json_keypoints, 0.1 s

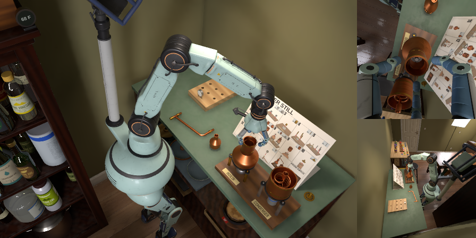R 317 -319 1128, -1 2 -100, 99 -17 -1, 73, tips 0 -45 146, 39 22 146, -39 23 146. Base. Camera -386 -792 2157, 38 54 -75, 82 -57 0
{"arm": {"points": [318.5, -320.9, 1247.5, 271.5, -310.7, 1128.1, 363.3, -326.7, 1127.0], "thumb": [0.0, -44.7, 146.2], "index": [38.7, 22.0, 146.2], "middle": [-38.5, 22.5, 146.4]}, "base": [0.0, 0.0, 0.000]}

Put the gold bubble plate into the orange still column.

{"arm": {"points": [319.1, -321.3, 1251.6, 271.6, -311.0, 1132.3, 364.2, -327.1, 1131.1], "index": [39.3, 22.2, 146.2], "middle": [-39.0, 22.4, 146.4]}, "base": [-0.1, 0.0, 0.000]}
